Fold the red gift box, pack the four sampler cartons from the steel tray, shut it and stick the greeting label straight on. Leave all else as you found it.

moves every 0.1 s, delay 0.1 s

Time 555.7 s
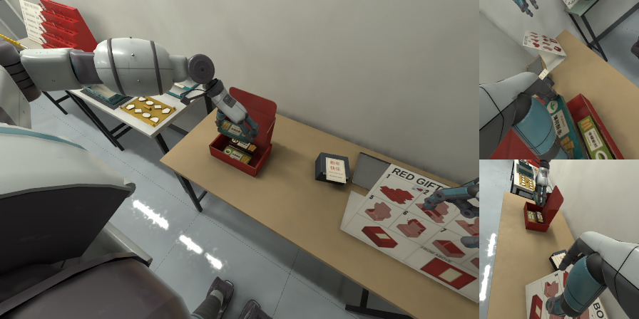C555 R607595276498600500462500592039t521517653i522599655m508554593e642541142 L494632375508599513414500551119t522520649i530370654m506368654e369551344

L501548499499506501500
L500530499499504501500
L500511499500502500500
L500499500
hold
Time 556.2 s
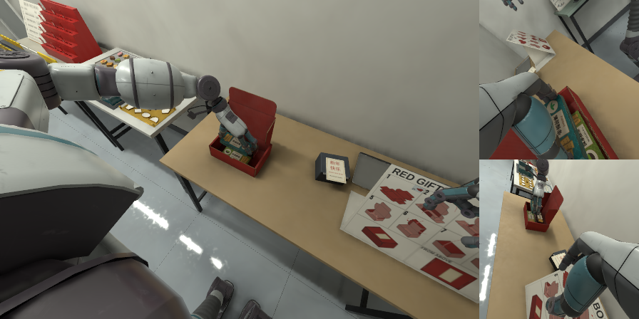C555 R607595276498600500462500592039t521517653i522599655m508554593e642541142 L494646375508599511417500556119t522520649i530370654m506368654e373557346

hold
hold
hold
L500514500
L500528500500499500500
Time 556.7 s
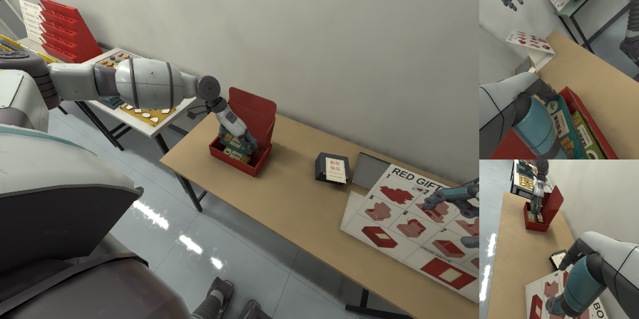C555 R607595276498600500462500592039t521517653i522599655m508554593e642541142 L494647375508599512417500556119t522520649i530370654m506368654e373557346

L500537499e508511504
L500534500e508509504
L500528500
L499521500
L500516499
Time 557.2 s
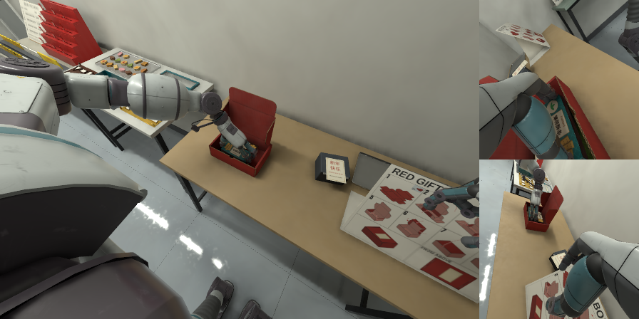C555 R607595276498600500462500592039t521517653i522599655m508554593e642541142 L494663375508599511417500555119t522520649i530370654m506368654e376562347

L500514499m500502500
L500510500t500499500i500498499m500498498
Lt500505497i500487494m500491494
L500500500t500509494i500485492m500488492
Lt503510493i500489492m500489492
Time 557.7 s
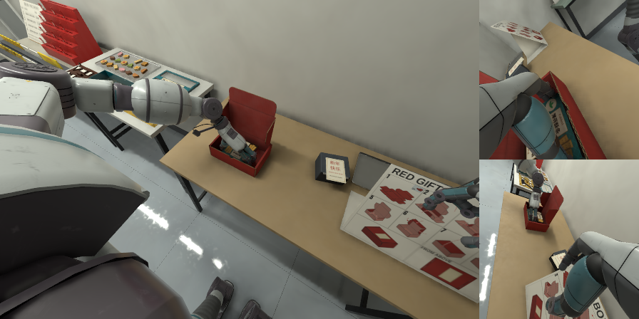C555 R607595276498600500462500592039t521517653i522599655m508554593e642541142 L494667375508599511416500555119t522523648i530362650m506362650e377564348

Lt499505495
Li500498497
hold
hold
Lt500501500
hold
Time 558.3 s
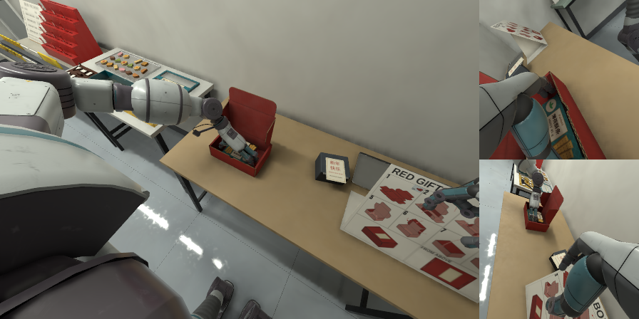C555 R607595276498600500462500592039t521517653i522599655m508554593e642541142 L494667375508599512416500555119t521530642i530354643m506353644e377564348

hold
L500483500
L500465500
L497454501
L492457499499500498500
L477459501499499495500e473477482
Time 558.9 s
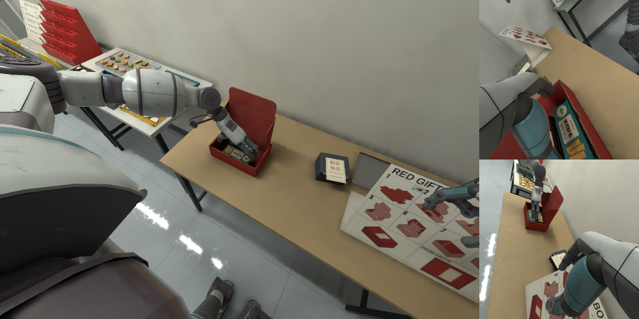C555 R607595276498600500462500592039t521517653i522599655m508554593e642541142 L493653375508599512416500555119t521530642i530354643m506353644e374560346

L463462504499498493500
L451469510498498492500
L446477514497499491500
L444483519496499492500
L444487522496499492500
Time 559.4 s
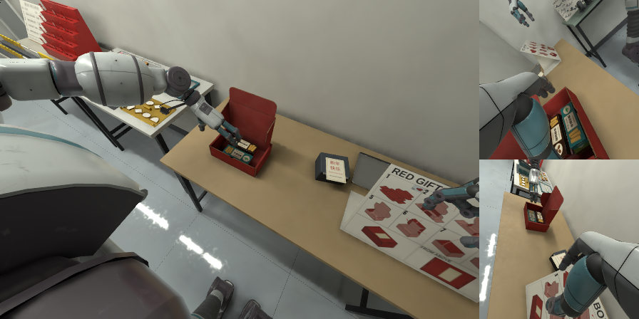C555 R608596276498600500462500592039t521517653i522599655m508554593e642541142 L473637379521597510416513553119t521530642i530354643m506353643e358549334

L445488523496500492500
L448489521497500493500
L466492514
L486498505499500499500
hold
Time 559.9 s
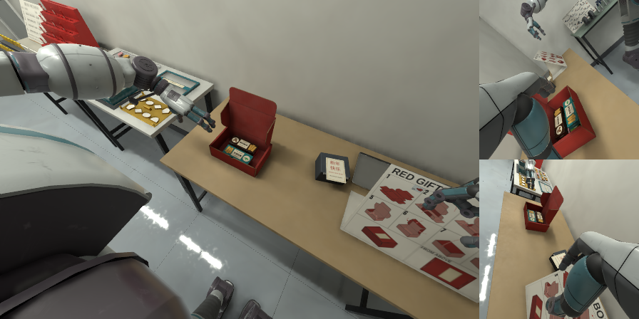C555 R608596276498600500462500592039t521517653i522599655m508554593e642541142 L451631388531595505418524552119t521530642i530354643m506353643e350542325

hold
L500500501
hold
L499500500i499501501m500502501
Lt500496503i497504504m500514503
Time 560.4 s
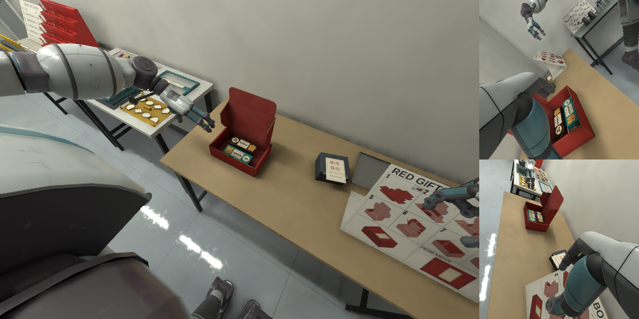C555 R607596276498600500462500592039t521517653i522599655m508554593e642541142 L451631388531595505418524552119t521530642i530354643m506353644e350542325

Lt503491506i495510507m500564492
Lt502486509i494514508m502582466
Lt499486507i495512506m503565450
Lt500492504m503528465
Lt499497501m501507485
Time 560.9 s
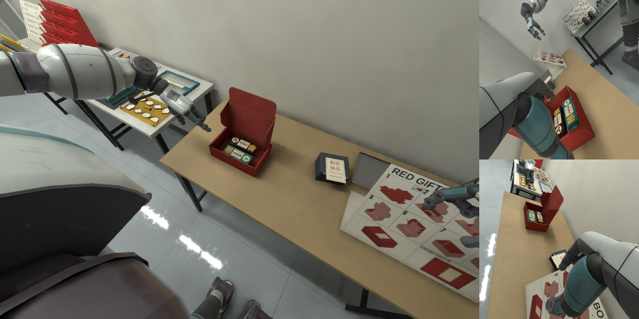C555 R607596276498600500462500592039t521517653i522599655m508554593e642541142 L451631388531595505418524552088t522515652i522369652m508444601e350542325

Lm500502492
hold
R492501510500498500500 L505503508500500499500t500495501i500503501
R479502527500495500500t500507499i500493499m500500499 L514507522498500497500t500492502i500507502
R468503542500493501500t500501500i500499500m500500499 L521515532497500495500t500489501i500509501
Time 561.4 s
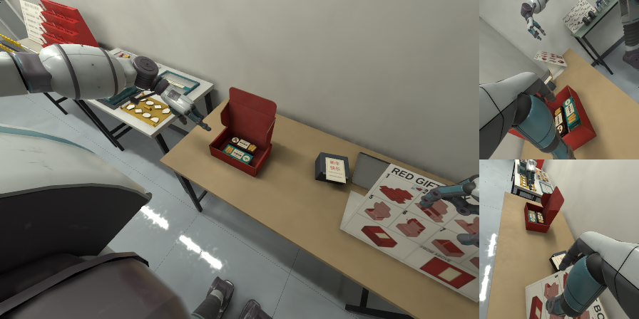C555 R604596281498600500459499591037t521518653i522597655m508554593e645546150 L453632392533594504418526551080t522510653i522375654m508445593e353545329

R465504549500492501500t500505500i500495500 L524523532496500494500t499489501i499510500e527523529
R464504549500492501500t500499500i500501500m500500501 L516525518496499493500t500491500i500507499
R463503546501492500500e508532569 L501519499496499492500i500505498
R462501543501492500500e504527568 L483505488497499493500t500498498i500505499
R462501542501492500500e500524567 L470487489497500494500t500495500i500507500
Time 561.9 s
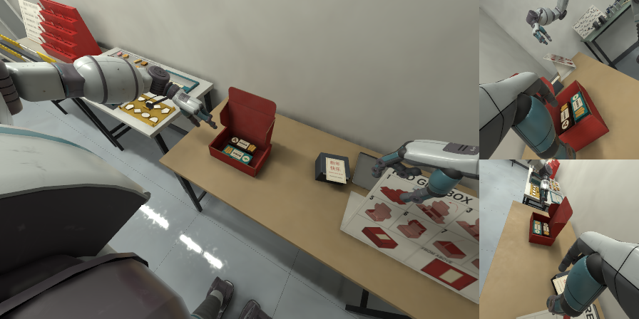C555 R587597302497600499448499585035t521520653i522596655m508554593e650561176 L459641397543590497422539549060t522498653i522389655m508445593e360552335

R462503543501492501500e496523566 L473484495498500495500t500492500i500509500
R464503546501492501500e492520565 L487493499t500490500i500510500
R465504547501492501500e489517564 L500504499t500489500i500505500
R465504547501492501500e486514563 L504507500t500490500i500505500
R464504545501492500500 L503506499t500498500i500504500
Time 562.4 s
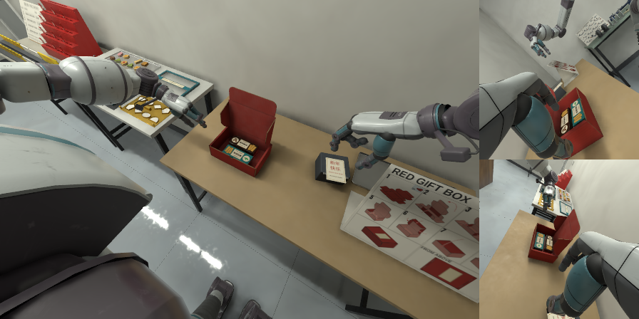C555 R567599327495600499435498576035t521520653i522596655m508554593e647573217 L451638395548588495424544548040t522483653i522401655m508446593e356550332

R464502544502492500500 L502505498t500490499i501515498m500500497
R463502544502492501500 L502505497t499500500i500501500m501500500
R464503545501492501500 L502507498t500497500i500501500m500500501
R464503546501492501500 L503507499t500502500i499494501
R465504546501492500500e471501551 L503507499
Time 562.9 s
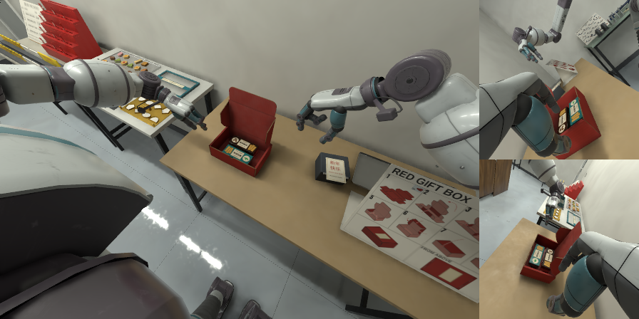C555 R549600351494600499424496565035t521520653i522596655m508554593e635578247 L453641395548588495424544548033t521479653i522406655m508446593e357551333

R465502546501492500500e470498550 L503506498
R465500546501493501500e467496549 L502505498
R467498546499494501500 L502507497
R473490549497495501500 L503505498
R477484551495496502500 L503506499
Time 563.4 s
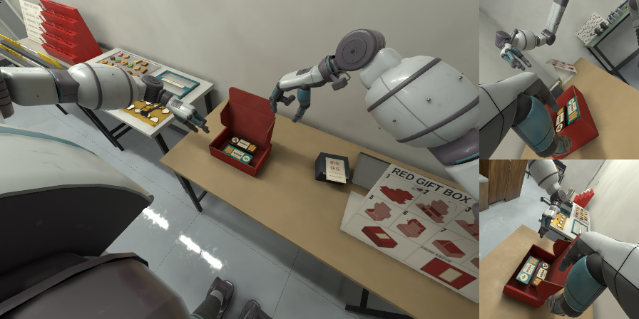C555 R534600372494600497417497556035t521520653i522596655m508554593e622577268 L454644394548588495424544548035t521480653i522404655m508446593e358552333

R480481552493498502500 L503506499
R478483551493499501500 L503506499
R474490550494499501500 L503506498
R468502546496499501500e447480538 L502506497
R464512543498500501500e451475533 L502506498
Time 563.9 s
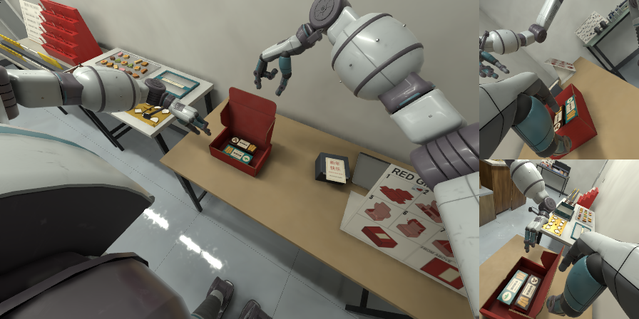C555 R522593398490598484415500553035t521520653i522596655m508554593e597566294 L456647393548588495424544548035t521480653i522404655m508446593e359554334

R471512532499501501500e464476523 L502504499
R487507516
R499502504 L501500499
hold
hold
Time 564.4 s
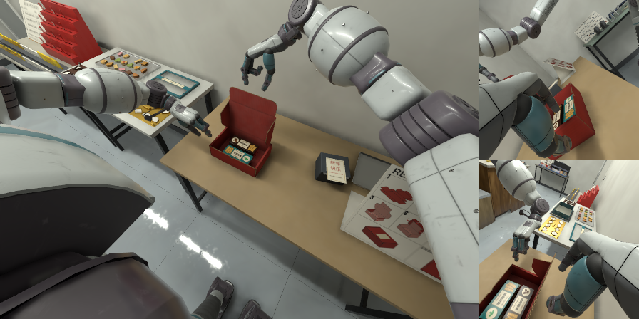C555 R513597408489598481415500553035t521520653i522596655m508554593e582558304 L456649393548588495424544548035t521480653i522404655m508446593e359554334

hold
hold
R500501503 L499501501
hold
R500500501
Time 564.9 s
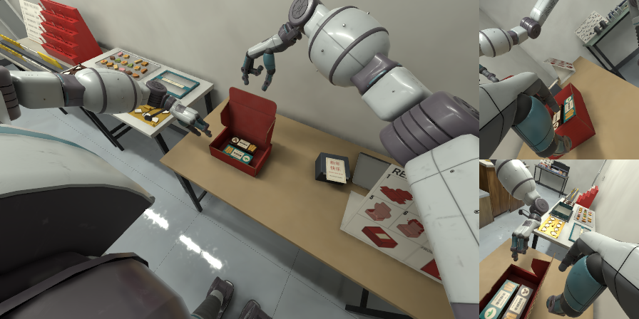C555 R513597409489598482415500553035t521520653i522596655m508554593e582558304 L456649393548588495424544548035t521480653i522404655m508446593e359554334

hold
hold
R499506498e505497498 L500512500
R499511496501500499500e509495497 L500522500
R500515494e512495496 L501526500
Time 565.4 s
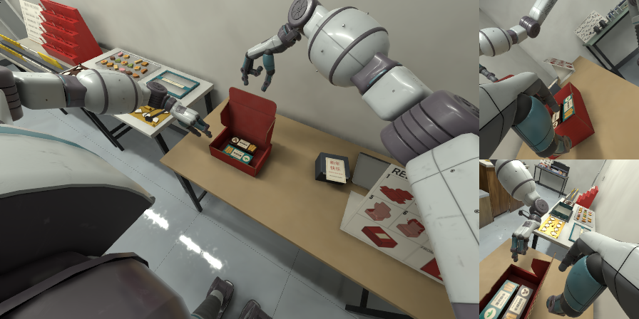C555 R513598409489598482415500553035t521520653i522596655m508554593e582558304 L456652393548588495424544548035t521480653i522404655m508446593e360555335

R500514494e510500496 L501520501
R499514494501499500500e507505496 L500517500
R498514492e508508495 L499514500
R490509481503500499500e517506490 L500508500
R482506469504500498500e526505486
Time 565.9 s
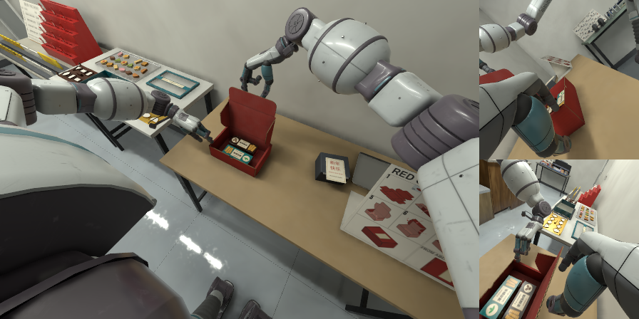C555 R512605405490598484415500553035t521520653i522596655m508554593e587558302 L456660393548587495424545548037t521480653i521400655m508446593e363560337

R477504463506500497500 Li501505500
R477507462506500497500
R477509463505500497500 Li501506499
R477512464505500497500e516501489 Li501507499
R478516465505499497500e513501491 Li501507500
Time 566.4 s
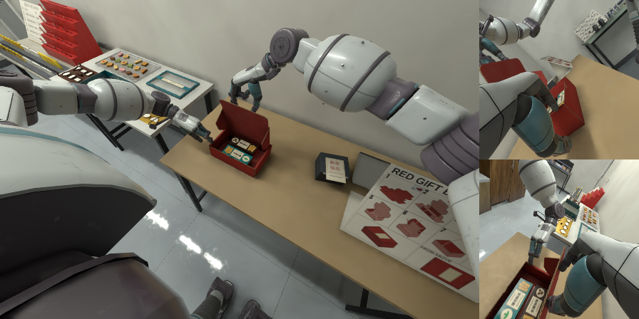C555 R499610385497600495415500553035t521520653i521596655m508554593e600560294 L456660393549587495424545547037t521480653i521401654m508446593e363560337

R478518466505499497500e511503492 Li501508500
R480523467505500497500e508507493
R482524470505500498500i500499500e505508494 Li502509500
R488515482503499499500
Li502509500
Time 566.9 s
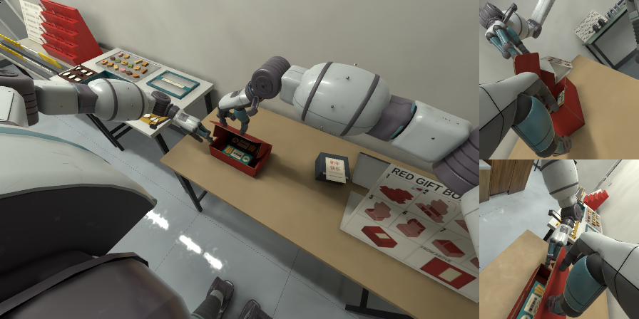C555 R490620371502600504415500553035t521519653i521596655m508554593e604563290 L457660393549587495424545547036t521480653i521402654m508446593e363560338

R500501501 Li501509500
R500501501 L499505500500500502500i501509500
Li501510500
hold
L499502502
L494487510500500503500i502511499
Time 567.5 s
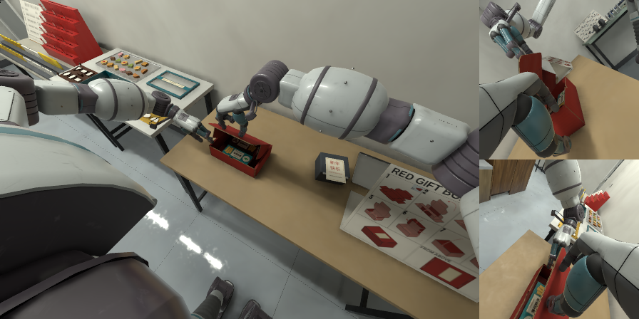C555 R490620370502600504415500552035t521519653i521596655m508554593e604563290 L457660393549587494424545547036t521480653i521403655m508446593e363560338

R500501500 L492472522500500505500
R497506496501500499500 L502469536500501508500i501506499
R494513491502500498500 L518479545499502511500i499495500e529503526
R493517487502500498500 L529488549498503514500i499492500e544508536
R494517488502500499500 L532490552498503515500e551508538
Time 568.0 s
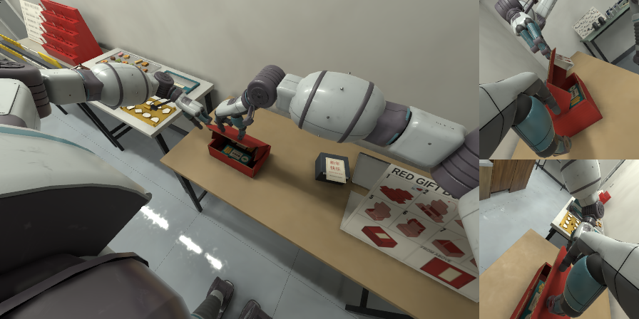C555 R488624367504600506415500553035t521519653i521596655m508554593e604565290 L460649410536593492420535549033t521480653i522408654m508446593e373560346

R494516489503500499500 L532491552499503515500e558507538
R493519488503500498500 L533493549499502515500e564505537
R494517490503500498500 L539493539499502515500e565500534
R494518490502500499500 L547497525499502515500e562498528
R495520490502500499500 L553501506499502513500e548497520
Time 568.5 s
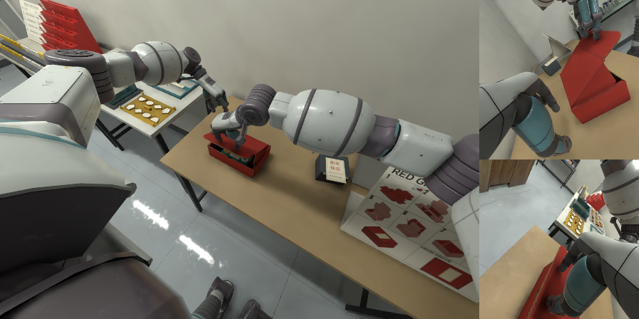C555 R485633362506599510415500553035t521519653i521596655m508554593e604570289 L478647431512599488416516552035t521480653i522405654m508446593e404562362

R495518491503500498500 L556502491500501511500e533496512
R495519491503499498500 L555505480500500510500e525496509
R495519492503499498500 L553507476500500509500e524498507
R496520493 L548512472500500507500e520501506
R496520494502500499500 L542518468500500505500e514504503
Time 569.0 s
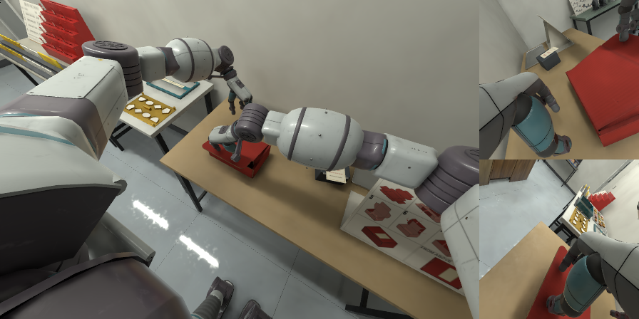C555 R483642359509598515415500552035t521519653i521596655m508554593e602576287 L504650422495599487415502552035t521480653i522405654m508446593e419561367

R497521495503500498500 L530524464500500503500e503507499
R497521495503500498500 L517527463e494509497
R497521495503500498500 L502523468
R496521495503500498500 L493515477501500498500
R496521495505500497500 L493505489
